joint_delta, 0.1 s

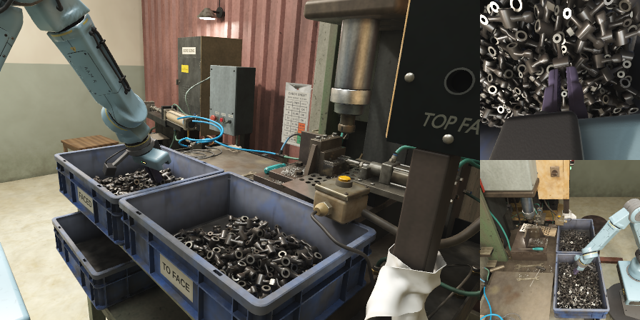R joints -3 21 11 125 -28 13 22, 522 96 91, 40 7 -91, 17 -99 0, 8. Torso joints 403. Base. Camera 126 -665 396, 65 70 -29, 74 -67 4

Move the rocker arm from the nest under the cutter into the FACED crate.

R491505489503498489508492 B500500500
